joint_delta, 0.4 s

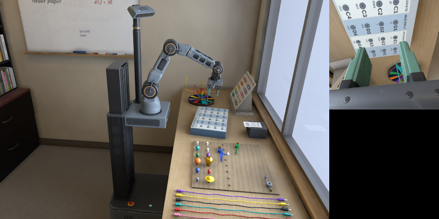R joints -6 19 100 7 65 95, 491 67 266, -7 11 -99, -100 3 8, 44. Torso joints 573. Base. Camera 359 -1688 896, -11 91 -40, 99 12 1

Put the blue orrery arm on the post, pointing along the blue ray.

R618531465374500471500 B500500500
